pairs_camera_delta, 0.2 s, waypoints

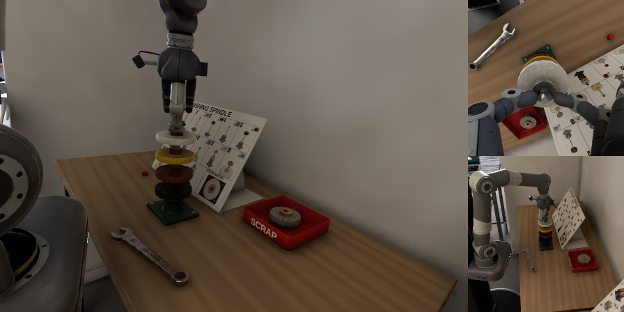R -143 -82 676, -12 93 35, -16 -36 92, 24, tips 0 -25 157, 30 121 160, 0 22 160, -30 125 157. Camera 374, 11 -95 -28

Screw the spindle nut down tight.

position x=-1 y=+0 z=-1 rotation rx=+2.4 ry=-21.0 rz=-6.2 grip=+1 thumb thumb_x=+0 thumb_y=+0 thumb_z=+0 index index_x=+0 index_y=+3 index_z=-3 middle middle_x=+0 middle_y=+0 middle_z=+0 ring ring_x=+0 ring_y=+0 ring_z=+0
